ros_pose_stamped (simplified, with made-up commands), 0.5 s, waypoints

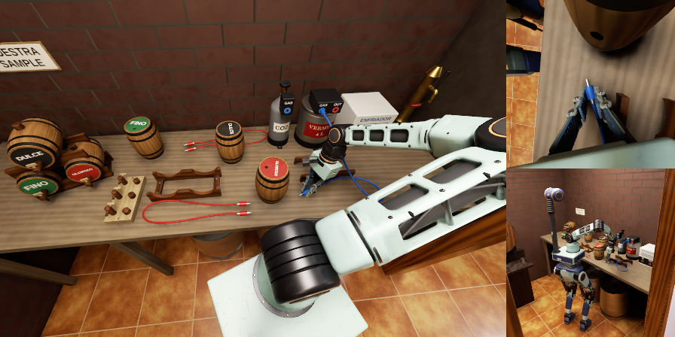R 273 -283 23, -1 21 -98, 100 4 0, 16. Base. Head -26 52. Camera -12 102 700, 56 -27 -78, -44 -90 0
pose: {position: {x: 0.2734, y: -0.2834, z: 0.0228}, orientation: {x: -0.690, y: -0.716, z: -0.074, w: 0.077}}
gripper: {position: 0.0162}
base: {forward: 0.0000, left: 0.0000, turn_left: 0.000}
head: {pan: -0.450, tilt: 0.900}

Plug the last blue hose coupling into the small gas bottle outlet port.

pose: {position: {x: 0.2672, y: -0.2593, z: 0.1387}, orientation: {x: -0.866, y: -0.490, z: -0.087, w: 0.055}}
gripper: {position: 0.0003}
base: {forward: 0.0002, left: 0.0000, turn_left: 0.000}
head: {pan: -0.448, tilt: 0.899}
